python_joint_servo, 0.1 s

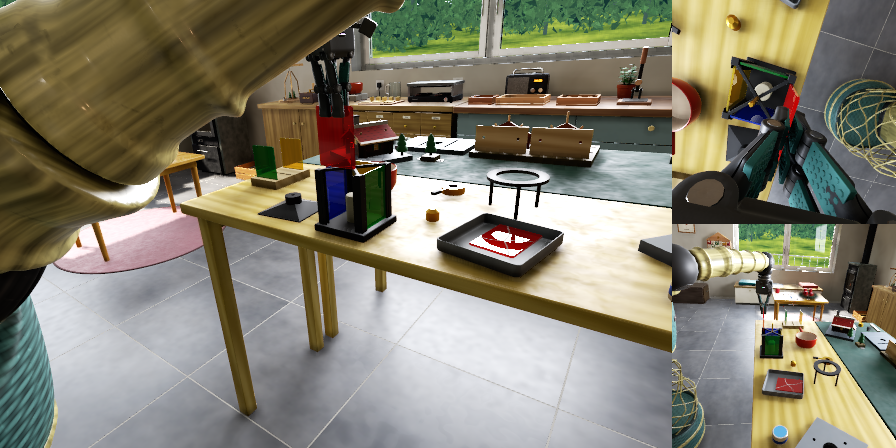R joints 139 53 55 112 -62 -87 -25, 646 -280 254, 0 0 -100, -96 27 0, 3. Torso joints 484. Camera -37 -575 334, 84 38 -38, 38 -92 -7
arm.servo_j([2.428, 0.927, 0.966, 1.947, -1.087, -1.524, -0.445])
arm.gripper.move(0.003)
torso.move(0.484)

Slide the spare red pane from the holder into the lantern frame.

arm.servo_j([2.420, 0.930, 0.957, 1.956, -1.097, -1.509, -0.442])
arm.gripper.move(0.000)
